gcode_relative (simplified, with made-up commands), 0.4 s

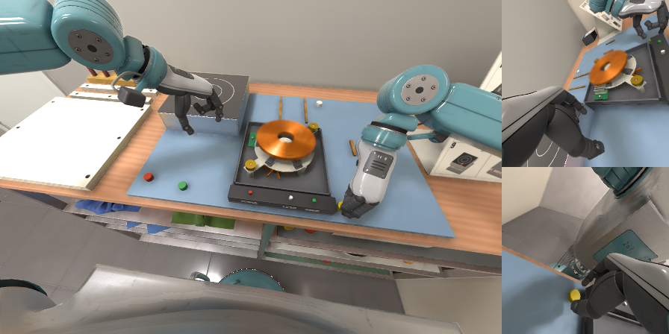R 341 -183 46, 0 0 -100, -94 34 0, 19, tips 15 23 124, 16 70 125, 6 44 74. L 470 163 120, 0 0 -100, -70 72 -1, 40, tips 15 -9 124, 15 -84 125, 6 -44 74. Base. Camera 168 10 391, 57 7 -82, 13 -99 0

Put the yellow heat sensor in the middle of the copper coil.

T1 G91 G1 X0.6 Y-0.4 Z-15.2 A0.0 B0.0 C0.0 S12.7
T1 M100 (thumb) -0.3 5.3 0.5
T1 M100 (index) -0.9 -3.1 0.0
T2 G91 G1 X0.0 Y0.0 Z0.0 A0.0 B0.0 C0.0 S39.2
